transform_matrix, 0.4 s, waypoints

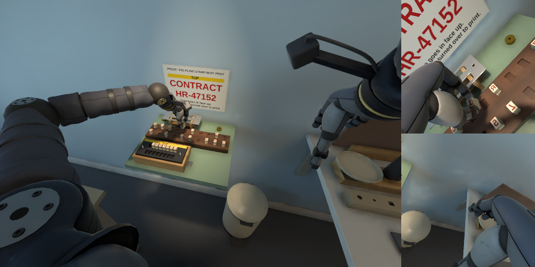R 424 -38 1128, 0 0 -100, 100 0 0, 96, tips 15 -12 123, 21 106 124, 4 106 125, -13 107 122, -28 104 102. L 561 404 883, -1 0 -100, -100 -5 1, 2, tips 15 -34 125, 16 -59 126, 7 -44 67, -9 -41 60, -21 -40 55. Camera 121 43 1352, 62 38 -69, 52 -85 0
right matrix: 0.000 1.000 -0.001 0.424 1.000 0.000 0.000 -0.038 0.000 -0.001 -1.000 1.128; gripper: 0.096; thumb: 0.015 -0.012 0.123; index: 0.021 0.106 0.124; middle: 0.004 0.106 0.125; ring: -0.013 0.107 0.122; little: -0.028 0.104 0.102
left matrix: 0.050 -0.999 -0.011 0.561 -0.999 -0.050 0.003 0.404 -0.004 0.011 -1.000 0.883; gripper: 0.002; thumb: 0.015 -0.034 0.125; index: 0.016 -0.059 0.126; middle: 0.007 -0.044 0.067; ring: -0.009 -0.041 0.060; little: -0.021 -0.040 0.055

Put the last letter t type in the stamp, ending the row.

right matrix: 0.001 1.000 0.000 0.424 1.000 -0.001 0.000 -0.038 0.000 0.000 -1.000 1.128
left matrix: -0.522 -0.853 -0.003 0.530 -0.853 0.522 -0.005 0.416 0.006 0.000 -1.000 0.898; gripper: 0.000; thumb: 0.016 -0.043 0.123; index: 0.018 -0.051 0.124; ring: -0.010 -0.042 0.060; little: -0.021 -0.041 0.054
